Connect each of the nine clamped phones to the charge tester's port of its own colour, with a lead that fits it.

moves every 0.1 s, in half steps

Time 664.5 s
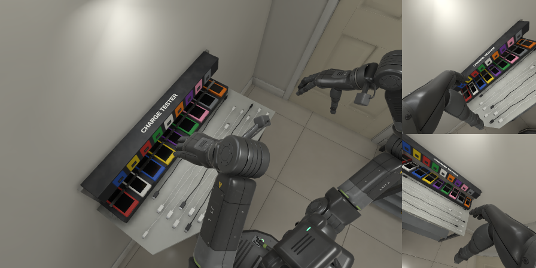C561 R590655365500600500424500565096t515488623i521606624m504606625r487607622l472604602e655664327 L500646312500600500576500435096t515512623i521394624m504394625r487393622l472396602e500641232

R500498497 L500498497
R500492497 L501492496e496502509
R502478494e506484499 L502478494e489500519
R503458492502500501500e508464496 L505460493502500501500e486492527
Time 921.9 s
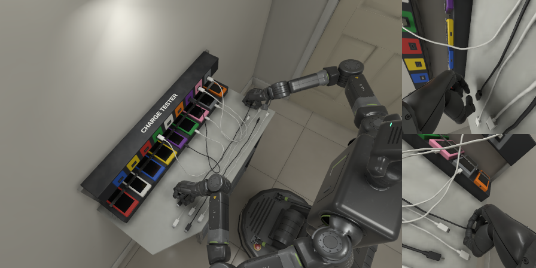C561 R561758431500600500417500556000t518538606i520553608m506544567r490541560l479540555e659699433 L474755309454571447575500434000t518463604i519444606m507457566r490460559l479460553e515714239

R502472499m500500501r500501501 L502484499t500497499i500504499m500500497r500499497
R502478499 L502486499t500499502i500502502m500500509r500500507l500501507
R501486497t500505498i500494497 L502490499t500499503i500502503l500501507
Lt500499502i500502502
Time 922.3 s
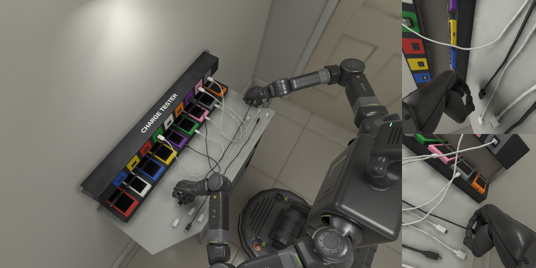C561 R561754431500600500417500556000t517538606i519553608m506544568r490541561l479540555e659698433 L474753309454571447575500434000t518462606i519447608m507457573r490460565l479461559e515714239

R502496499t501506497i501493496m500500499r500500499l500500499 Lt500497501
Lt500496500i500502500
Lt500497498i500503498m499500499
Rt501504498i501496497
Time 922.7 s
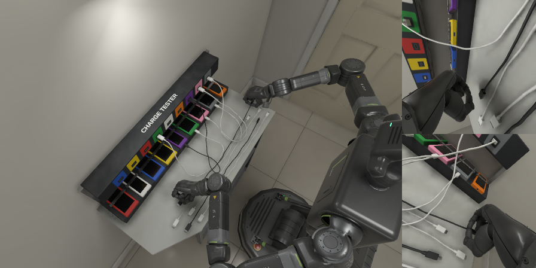C561 R561754431500600500417500556000t517538606i519553608m506544567r490541560l479540554e659698433 L474753309454571447575500434000t518459606i519448608m506457574r490460566l479461559e515713239

L503502498500502500500t500504500i500497499
Rm500500501r500500501l500500501 L504504499500504500500t500510500i499489500m500500501
L506508498500506500500t500512502i498487501
L504506499500506500500
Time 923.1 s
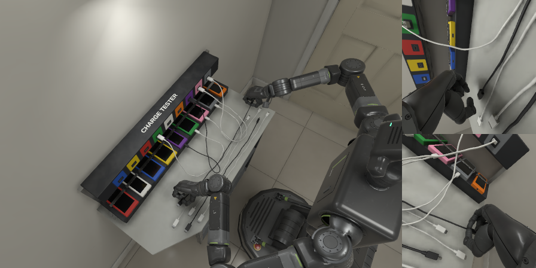C561 R561754431500600500417500556000t518538606i519553608m506543568r490541561l478540555e659698433 L475754309452571448574500432007t518469607i518437608m506457574r490460566l479461559e515714239

L503506498t500504500i499495500
L503504498500504500500
hold
hold
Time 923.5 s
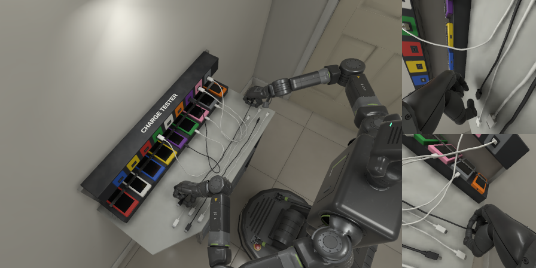C561 R561754431500600500417500556000t518538606i519553608m506544568r490541561l478540555e659698433 L475755309451571449572500431011t518471606i517434608m506457574r490460566l479461559e516714238

hold
L502504499
L502510499
L502514499
L502516499
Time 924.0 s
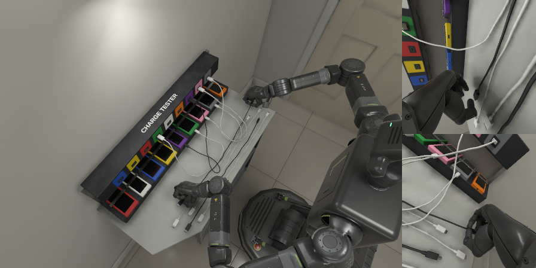C561 R561754431500600500417500556000t518538606i519553608m506544568r490541561l478540555e659698433 L475757309451571449572500431011t518471606i517434608m506457574r490460566l479461559e516715238

L502516499
L500516500501500502500
L498512501
L498508504502502499500
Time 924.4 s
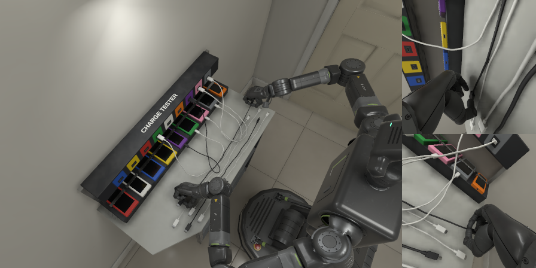C561 R561754431500600500417500556000t518538606i519553608m506544568r490541561l478540555e659698433 L475761309451571449572500431011t518471606i517434608m506457574r490460566l479461559e516716238

L496504505502504499500
L494502506500504500500
L494502506
L496504505500502500500
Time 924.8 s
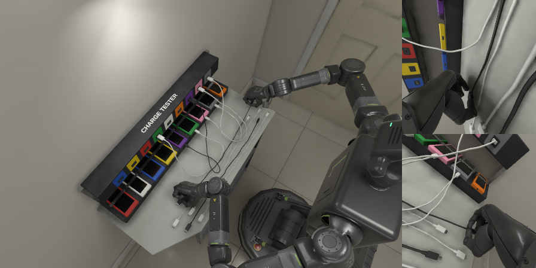C561 R561754431500600500417500556000t518538606i519553608m506544568r490541561l478540555e659698433 L473762310450571450571500429011t518472606i517434608m506457574r490460566l479461559e516716239

L499506503
L500510500
hold
hold
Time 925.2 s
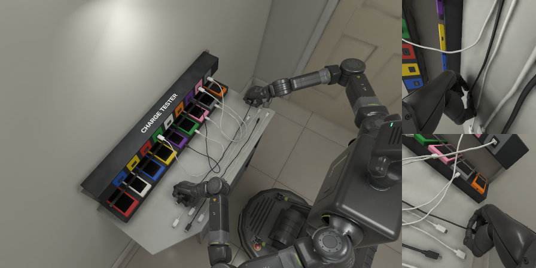C561 R561754431500600500417500556000t518538606i519553608m506544568r490541561l478540555e659698433 L473762311450571451570501429011t517471606i517434607m506457574r490460566l479461559e517717239

R499498498 Lt501501501
hold
Li500500501
hold
L501504497
L501502494t502501501
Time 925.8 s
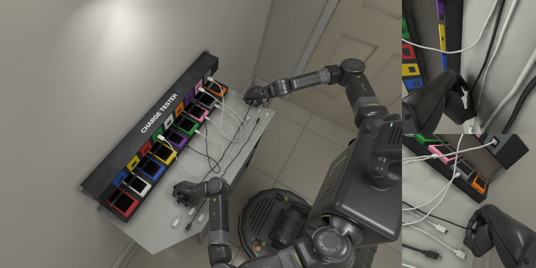C561 R561754431500600500417500556000t518538606i519553608m506544568r490541561l478540555e659698433 L473762311450571451570501429011t517472606i517435607m506457574r490460566l479461559e517717239

L501500494
L500502493
L501504494i500499501
L501508494
hold
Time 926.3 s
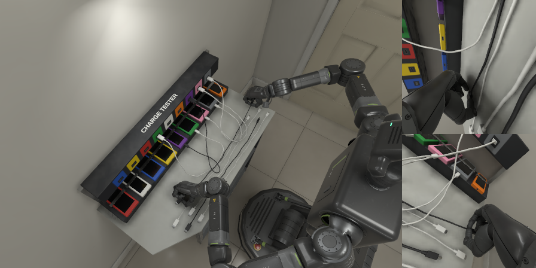C561 R561754431500600500417500556000t518538606i519553608m506544568r490541561l478540555e659698433 L473762311450571451570501429011t517471606i518434608m506457574r490460566l479461559e517717239

hold
Lt501498501i500503500
Lt500496501i500505500
hold
Li501505500
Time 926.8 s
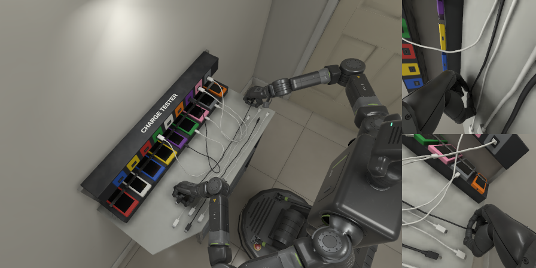C561 R561754431500600500417500556000t518538606i519553608m506544568r490541561l478540555e659698433 L473762311449571451570501429007t517468606i518437608m506457574r490460566l479461559e517717239

Lt501498500i501505500
Lt501498500i501505500
Lt501501499i500502499
Lt501497497i501505497m500500498r500500498l500499498
Lt502492495i502509495m500500497r500500497l501500497
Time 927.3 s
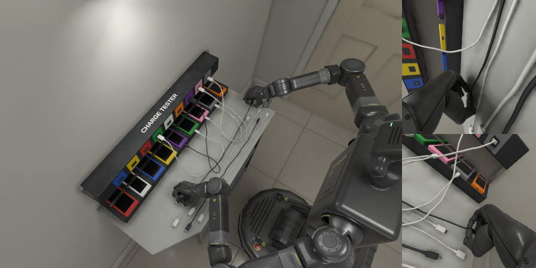C561 R561754431500600500417500556000t518538606i519553608m506544568r490541561l478540555e659698433 L473762311450571451570501429005t517468606i518439607m506457574r490460565l479461559e517717239

L502508496t502491496m500500497
Lt501491497i502510496m500500497r500500497l501500497
Lm500500497r500500497
Lm500500497l500500498
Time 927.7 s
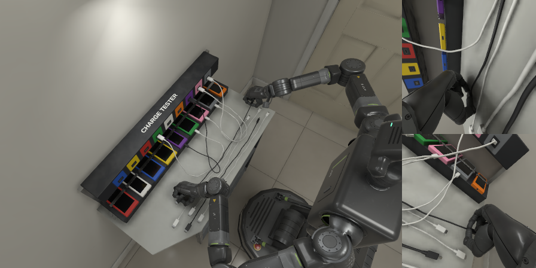C561 R561754431500600500417500556000t518538606i519553608m506544568r490541561l478540555e659698433 L473762311449571451570501429003t518467605i519439607m506457570r491460561l479461555e517717239

L502506496t501491496i501511495m500500497r500500497l500500498
L502504496
L502500496m500500497r500499497l500499498
L502496496
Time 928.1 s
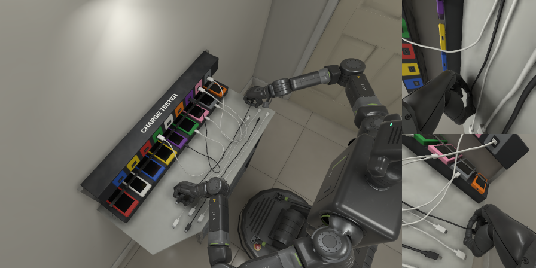C561 R561754431500600500417500556000t518538606i519553608m506544568r490541561l478540555e659698433 L473762311450571451570500429003t517467606i518440607m506457566r491460558l479460553e517717239

L502488496i502511495m500500497r499499498l500499498
L501480497t501492497i502509496m500499498r499499499
L501474497t500495498i501506497m500499498r499499499l500499499
L502472499t500496499i501505498
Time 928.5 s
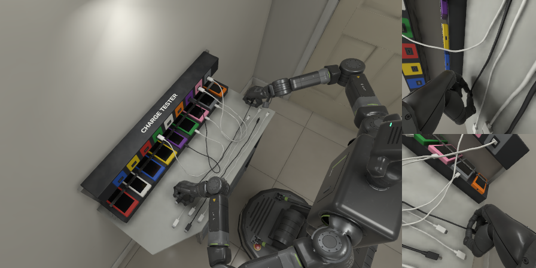C561 R561754431500600500417500556000t518538606i519553608m506544568r490541561l478540555e659698433 L473759310450571451570500429004t518467606i518440608m506456564r490459557l478459551e516716238

L502472499t500496498m500499499r500498499l500499499
L502474499
L501478497
L501482497e496488498
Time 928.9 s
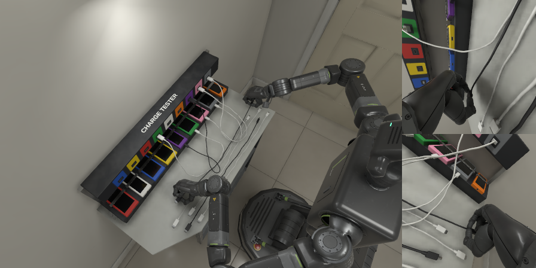C561 R561754431500600500417500556000t518538606i519553608m506544568r490541561l478540555e659698433 L473754310450571451570500429004t518467606i518440608m506455563r490457556l478458551e516714238

L501488497e496488498
L502492499
hold
hold
hold
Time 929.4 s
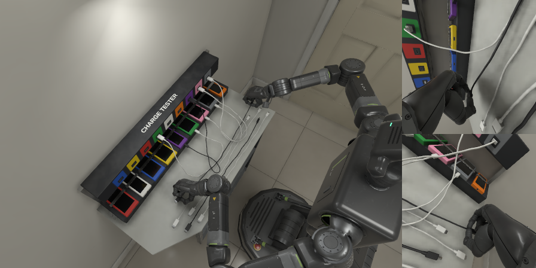C561 R561754431500600500417500556000t518538606i519553608m506544568r490541561l478540555e659698433 L473753310450571450570500429004t518467606i518440608m506455563r490457556l478458551e515713238

R517496486 L518494488
R536492474 L537492476
R560488457 L562488459
R576484445 L579484450
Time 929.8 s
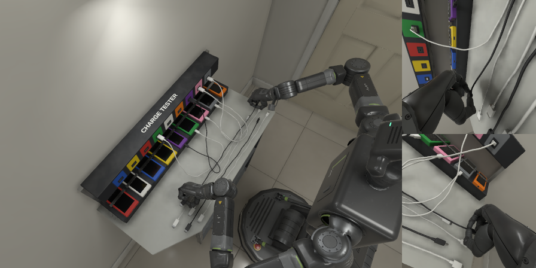C561 R568753425500600500417499556000t518538606i519553608m506544568r490541561l478540555e664697433 L481752305450571451570500429004t518467606i518440608m506455563r490457556l478458551e516713234

R588484434 L592480443
R592478432 L595478441i501506496
R581464441 L583464447t499494498i501507496e510482465
R565448454 L568448457t500493497i502508495
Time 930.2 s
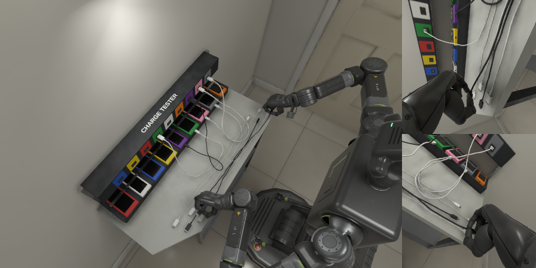C561 R583749415499600501417499556000t518538606i519553608m506544568r490541561l478540555e678694430 L496748296449571451570501429004t518467606i518440608m506455563r490457556l478458550e519711226

R537444473 L538444475t500492496i502509495
R516454487 L517452489t501491495i502510494
R501472497 L502472499t501490495
L498486501t500494497i501508496
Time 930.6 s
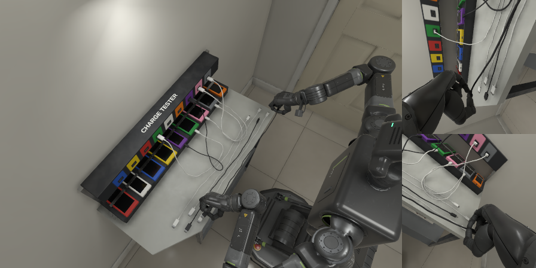C561 R588740411499600500417499556000t518538606i519553608m506544568r490541561l478540555e682690428 L501739293450571451570500429004t517467606i518440608m506455563r490457556l478458550e519708224

Lt500497498i501505497
R500498500
hold
hold
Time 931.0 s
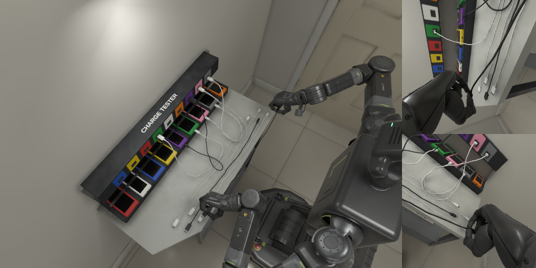C561 R588740411500600500417500556000t518538606i519553608m506544568r490541561l478540555e682690428 L501739293450571451570500429004t518467606i518440608m506455563r490457556l478458550e519708225

hold
R499500503 L498500501
hold
L498500501
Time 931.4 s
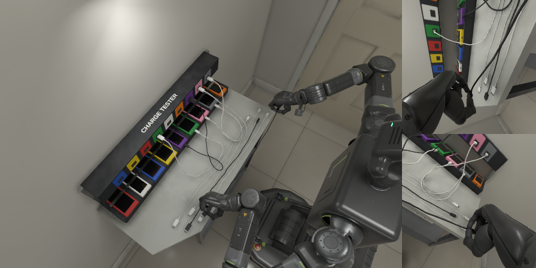C561 R588740412500600500417500556000t518538606i519553608m506544568r490541561l478540555e682690428 L501739293450571450570500429004t518467606i518440608m506455563r490457556l478458550e519708225

hold
hold
B501502502
B507510510
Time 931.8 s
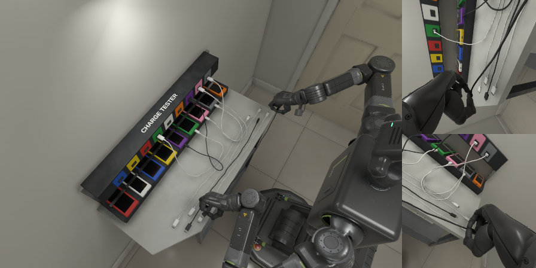C561 R587740411499600500417500555000t518538606i519553608m506544568r490541561l478540555e682690428 L501739293450571450571500429004t518467606i518440608m506455563r490457556l478458550e519708225

B515522522
R491498497 B523535534
B528546543
B532551548
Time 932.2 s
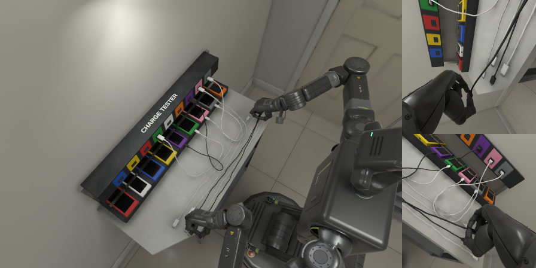C561 R560740399500600500411500546000t518538606i519553608m506544568r490541561l478540555e656691427 L486739273455571445577500437004t518467606i518440608m506455563r490457556l478458550e512708209

B532551548
B529546543
B524539536
B517527526
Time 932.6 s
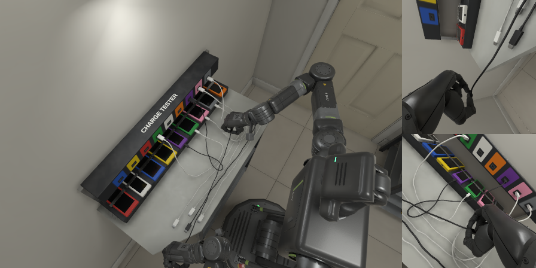C561 R529740381500600500407500536000t518538606i519553608m506544568r490541561l478540555e621690420 L470740247462571441584500446004t518467606i518440608m506455563r490457556l478458550e504708186

B508512513
hold
hold
hold
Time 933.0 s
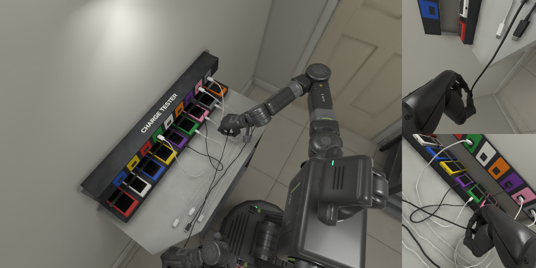C561 R528740381499600500406500535000t518538606i519553608m506544568r490541561l478540555e615690418 L471739245462571440585500447004t518467606i518440608m506455563r490457556l478458550e503708183

hold
L493502494500500500500
L496502495
hold
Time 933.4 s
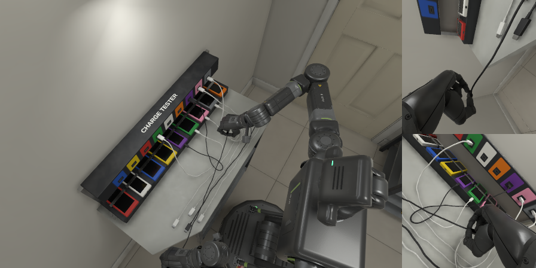C561 R527740380500600500406500535000t518538606i519553608m506544568r490541561l478540555e615690418 L470739244462571440585500447004t518467606i518440608m506455563r490457556l478458550e503708182

hold
hold
hold
hold
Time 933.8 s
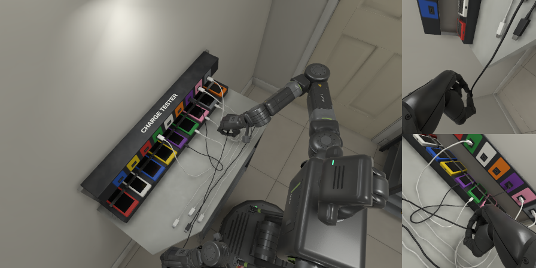C561 R527740380500600500406500535000t518538606i519553608m506544568r490541561l478540555e615690418 L470739244462571440585500447004t518467606i518440608m506455563r490457556l478458550e503708182

R493498486498496501500 L495496504500506500500
R483496472497490499500 L488490509500514500500
R472494453496482500500 L480484516500524500500t499497499
R465494440494478500500 L473480520500530500500
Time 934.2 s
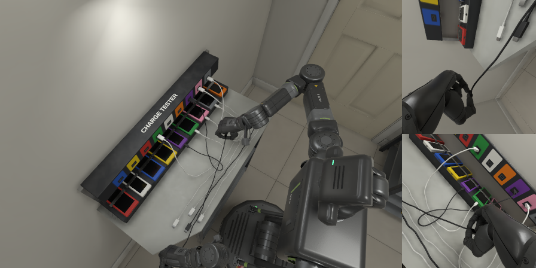C561 R524740374500600498404500527000t518538606i519553608m506544568r490541561l478540555e610692419 L467737247456571444579500439005t517467606i518440608m506455563r490457556l478458550e504706181

R458494426490474502500 L471478526500536500500
R453492417490472502500 L469476526500540500500i501506497
R451492414489470500500 L467476527500542500500t500495498i501507496
R451492414489468500500e413512489 L467474525502540499500t500494497i501508495
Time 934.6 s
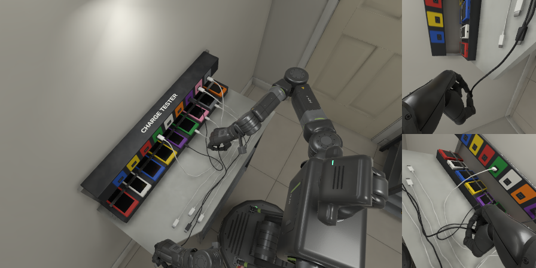C561 R515739358501600492400502509000t518538606i519553608m506544568r490541561l478540555e595696418 L461733252444570457561500421005t517467606i518440607m506455563r490457556l478458550e507702176

R451492414489468500500 L467474527502540499500t500492496i502509495
R451492414490468502500 L467474527502540499500t500491496i502510495
R450492412490468502500 L467474527500542500500t500490495i502511494
R451492414490470502500 L467474527500542500500
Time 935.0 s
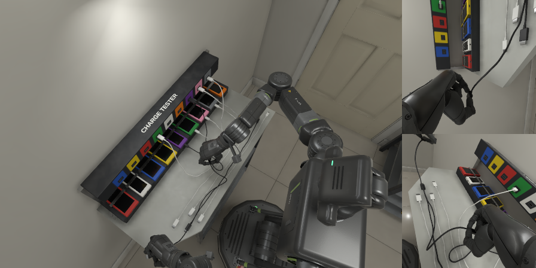C561 R505737342503599486401501488000t518538606i519553608m506544568r490541561l478540555e579698415 L454729258435571473538499408004t516467606i518440608m506455563r490457556l478458550e509698173

R451492414489470500500 L467474527501542502500
R451492414489470500500 L467474527503540501500
R451492414490468502500 L467474525502540499500
R451492414488468502500e426506455 L465474526500540500500
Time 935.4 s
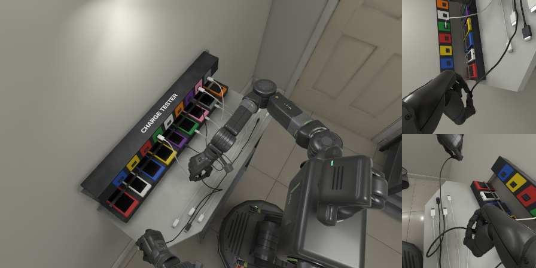C561 R496736325507598480405500468000t518539606i519553608m506544568r490541561l478540555e563701407 L447724264430571491513500401004t516467606i518440608m506455563r490457556l478458550e510696172

R452492415488468502500t501505498i501494497 L465474528500542500500
R450492416490470502500 L466474530500542500500
R450494416490470502500t501506497i501493496m500500499r499500499l500500499 L468472529500542500500
R447496419489468500500 L467474527500540500500e475492524
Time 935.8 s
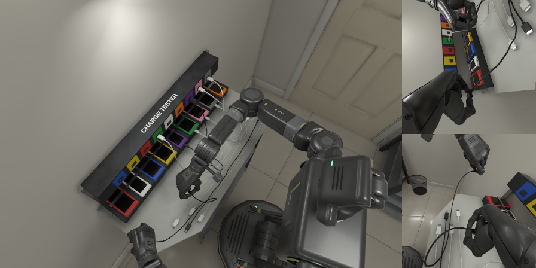C561 R487735311510597476413498452000t518538606i520553608m506544568r490541561l478540555e549702397 L441720269430571507489500401004t516467606i518440608m506455563r490457556l478458550e507694174

R444504429487468500500t501508496i501492495m500501498r500501498 L467474527501540502500e474494527
R439512444488468502500 L465474528501540502500
R433528467488468502500t501509495i500491494m500501498r500501498l501501499 L464472530501542502500t501492497i502509495
R428540490490470502500 L461472533500542500500t501493497i502508495
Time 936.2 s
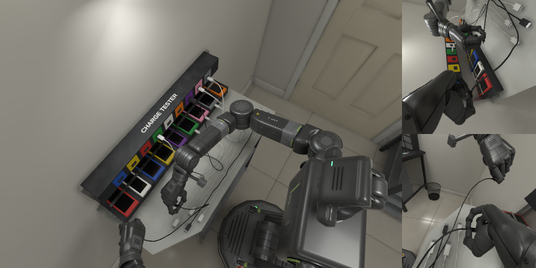C561 R474739299517594472427493432000t517539606i521552608m506545566r490542558l478541553e539706385 L433715275435571528461500408004t516467606i518440608m506455563r490457556l478458550e501694181

R433544508492476501500t501511494i498491494m500500498r500501498l500501498 L452478539500538500500t501497498i501505497
R442540517494482502500i502489493m500500498 L448482543500530500500
R456530518496488501500 L451490539501520502500
R470520517 L464496530
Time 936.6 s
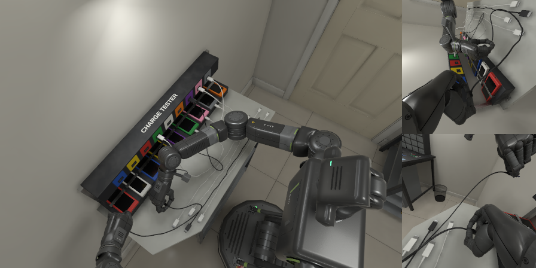C561 R464746301520593470434491425000t516539606i519552609m507545564r490543557l478542552e535711375 L424713282441571539445501416005t517467606i518440607m506455563r490457556l478458550e492695194

R486508509 L480498516
R498502505
hold
L503498501498500501500
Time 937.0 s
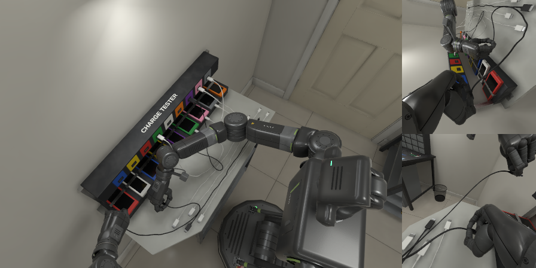C561 R462747302520593470435490425000t516539606i519552609m507545564r490543557l478542552e534711373 L422713284441570540445501417005t517467606i518440607m506455563r490457556l478458550e490695198

L503498501
hold
hold
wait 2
R505496502 L505496502
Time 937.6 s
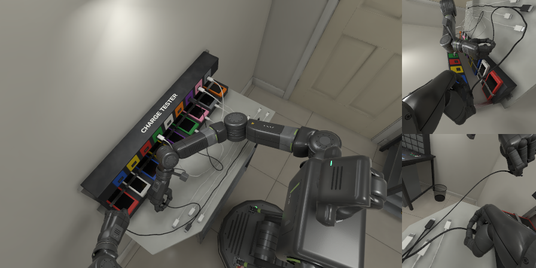C561 R462747302520593470435490425000t516539606i519552609m507545564r490543557l478542552e534711374 L422713284441571539444500417005t517467606i518440607m506455563r490457556l478458550e490695198

hold
L505496502
hold
hold
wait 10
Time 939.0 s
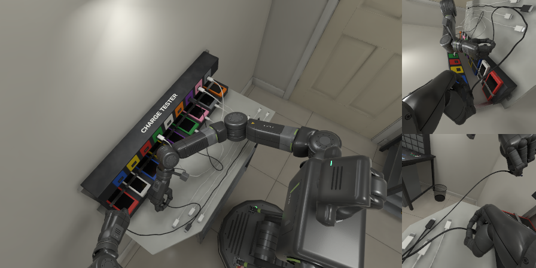C561 R462747302520593470435490425000t516539606i519552609m507545564r490543557l478542552e534711374 L422713284441571539445500417005t517467606i518440607m506455563r490457556l478458550e490695198

hold
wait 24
Lt499496498
hold
hold
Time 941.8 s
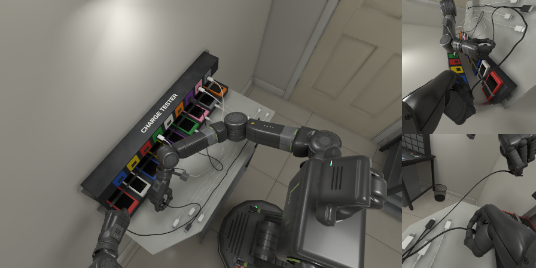C561 R462747302520593470435490425000t516539606i519552609m507545564r490543557l478542552e534711374 L422713284441571539445500417005t517467606i518440608m506455563r490457556l478458550e490695198

hold
hold
hold
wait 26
R492500507502500506500
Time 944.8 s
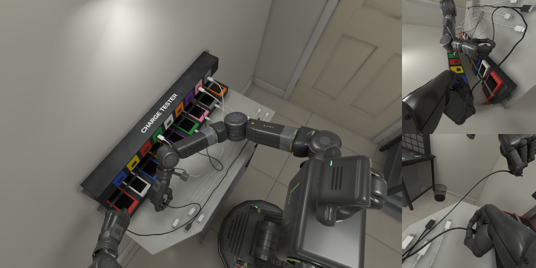C561 R462747302520593470435490425000t516539606i519552609m507545564r490543557l478542552e534711374 L422713284441571539445500417005t517467606i518440608m506455563r490457556l478458550e490695198

R482500515505502509500
R472502521509504512500
R468502524509504514500
R467504525510504516500
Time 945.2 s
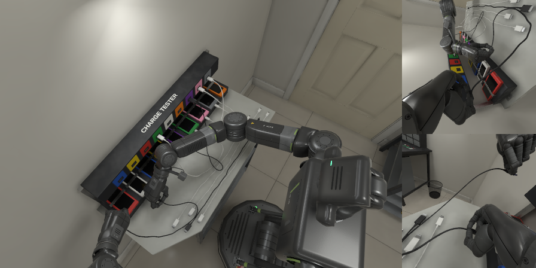C561 R456748306512596475434489426000t516539606i519552609m507545564r490543557l478542552e533710373 L422713284441571539445500417005t517467606i518440608m506455563r490457556l478458550e490695198

R467504527510504516500
R474502522509504514500e495488498
R479502518508504510500e495488498
R483498513
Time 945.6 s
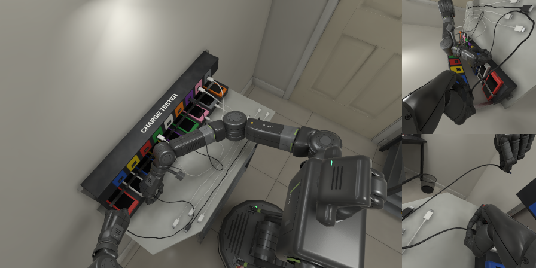C561 R450749310504598480433488427000t516539606i519552609m507545564r490543557l478542552e533708373 L422713284441571539445500417005t517467606i518440608m506455563r490457556l478458550e490695198

R491500510
R494498507
R496498506
hold
